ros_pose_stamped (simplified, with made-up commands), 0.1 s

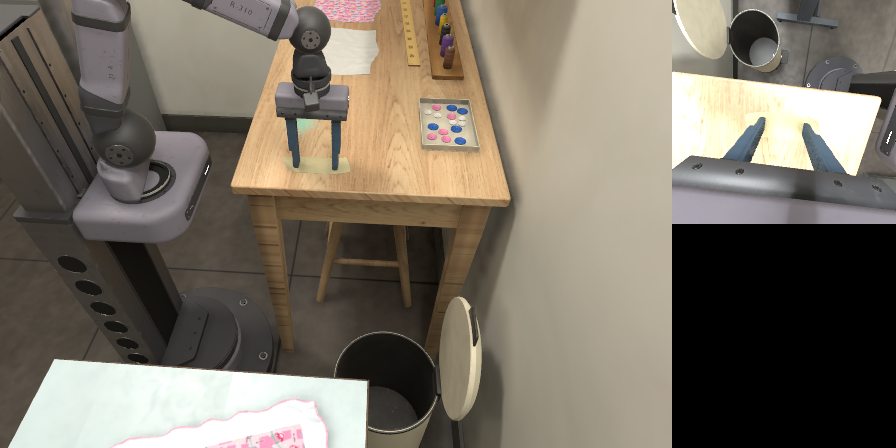R 400 73 773, 0 1 -100, -100 3 0, 69. Camera 502 -656 1382, -6 67 -74, 100 8 -1
pose: {position: {x: 0.4002, y: 0.0730, z: 0.7731}, orientation: {x: -0.696, y: 0.718, z: 0.003, w: 0.003}}
gripper: {position: 0.0687}

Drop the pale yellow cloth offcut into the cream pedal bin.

pose: {position: {x: 0.4002, y: 0.0720, z: 0.7661}, orientation: {x: -0.696, y: 0.718, z: 0.003, w: 0.003}}
gripper: {position: 0.0587}
